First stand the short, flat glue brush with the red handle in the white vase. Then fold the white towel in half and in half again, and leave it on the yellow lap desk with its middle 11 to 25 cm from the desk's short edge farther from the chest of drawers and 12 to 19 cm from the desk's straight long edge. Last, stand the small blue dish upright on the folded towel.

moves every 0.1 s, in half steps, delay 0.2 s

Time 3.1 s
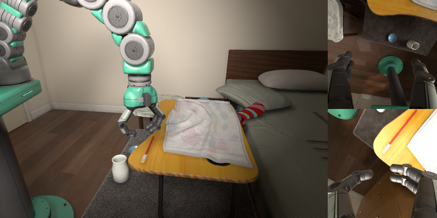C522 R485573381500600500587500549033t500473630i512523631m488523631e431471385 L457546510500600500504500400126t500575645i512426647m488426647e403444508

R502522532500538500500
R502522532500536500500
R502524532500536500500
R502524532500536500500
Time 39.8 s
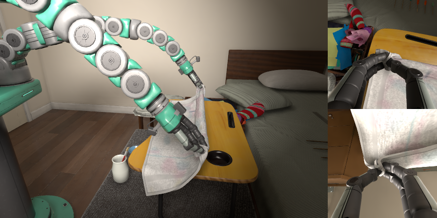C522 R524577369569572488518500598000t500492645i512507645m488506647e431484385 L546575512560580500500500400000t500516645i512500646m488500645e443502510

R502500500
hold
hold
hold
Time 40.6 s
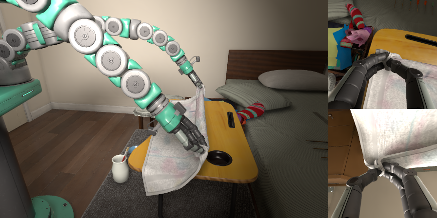C522 R524577369569572488518500598000t500492645i512507645m488506647e431484385 L546575512560580500500500400000t500516645i512500646m488500645e443502510

R492500499501500504500 L492502503501500504500
R478500504502500512500 L483504505499500508500
R461502507504500522500 L467506508499500516500
R445504510503500530500 L453510510500500522500
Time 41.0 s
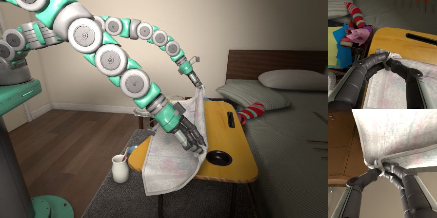C522 R523577370567573489517500598000t500492645i512507646m488506647e430483384 L545575512559581500500500400000t500516645i512500646m488500645e443502510

R435506512504502534500 L441516513501500526500
R431510512506502535500 L435520514501500528500
R429520513507500537500 L431526514501500528500
R429532511506500535500 L429534515501500526500
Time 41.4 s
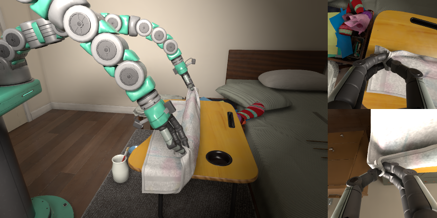C522 R510579372551586491518500598000t500492645i512507646m488506647e428478383 L534578514546589500500500400000t500516645i512500646m488500645e442498511

R437540511504500532500 L438540515500500524500
R447544510505500526500 L450542513500500520500
R463544507504500520500 L463544509501500516500
R472542505502500514500 L475542507502500512500
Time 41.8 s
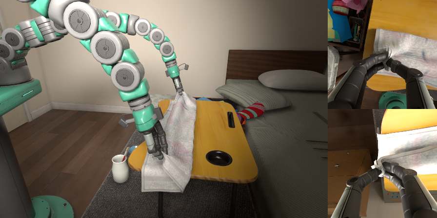C522 R496586374530595494518500598000t500492645i512507646m488506647e428477382 L520586517529596500499500400000t500516645i512500646m488500645e441496513

R482532503502500510500 L483534505501500508500
R488522502 L489522504499500506500
R494512501
hold
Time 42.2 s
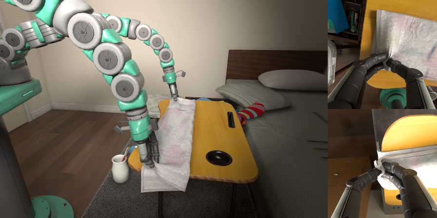C522 R491594375521598496518500598000t500492645i512507646m488506647e430482382 L515594518522598500499500400000t500516645i512500646m488500645e442500513

hold
hold
hold
hold
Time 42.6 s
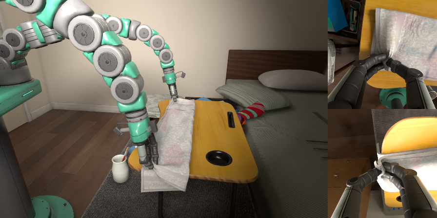C522 R490595375521598496518500598000t500492645i512507646m488506647e430482382 L514595518521598500499500400000t500516645i512500646m488500645e442501514

Ri500481490
Rt500516490i500489494m500487492 Lt500482491i500509493m500507494
Rt500498498i500505499m500505498 Lt500497498i500490499m500489500
Rt500484501i500516501m500518500 Lt500509501i500480501m500479502
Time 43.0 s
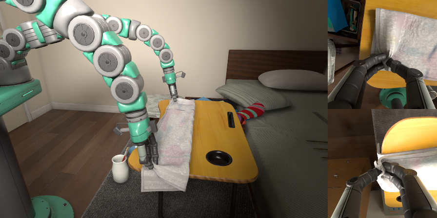C522 R490595375521598496518500598000t500492645i512507646m488506647e430482382 L514595518521598500499500400000t500516645i512500646m488500645e442501514

Rt500481501i500518501m500520500 Lt500512501i500476501m500475502
Rt500482502i500517501m500518501 Lt500513502i500478501m500479502
R500500500t500492500i500508500m500508500 Lt500506501i500489501m500490501
Rt500499500i500502500m500502500 Lt500501500i500496500m500498500
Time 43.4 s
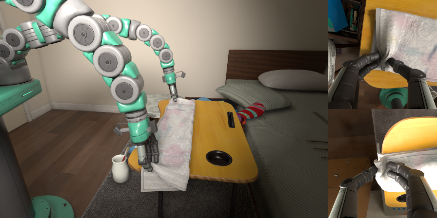C522 R490595375521598496518500598026t500477645i512521646m488521646e430482382 L514595518521598500499500400026t500523645i512481646m488480646e442501514

Rt500501500m500499500 Lt500499500i500501500
Ri500498500
hold
hold
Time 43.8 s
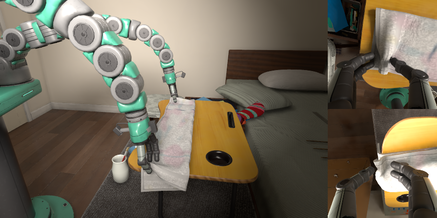C522 R490595375521598496518500598035t500473645i512526646m488526647e430482382 L514595518521598500499500400035t500527645i512474646m488474647e442501514

hold
hold
L500502500
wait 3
R500492500 L500492500t500506500i500494500m500494500
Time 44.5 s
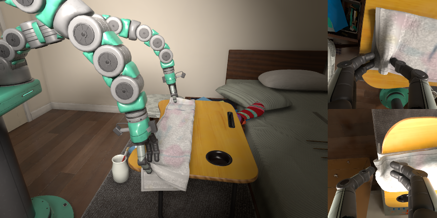C522 R490595375521598496518500598034t500474645i512525646m488525647e430482382 L514595518521598500499500400035t500526645i512475646m488475647e442501514

R500484500 L500484500t500512500i500488500m500489500
R500470500 L500470500t500515500i500485500m500486500
R500458498 L499460496502500498500i500489500m500489500
R494448491 L497456482501500496500t500506500
R489444484 L496460464501502494500t500502500
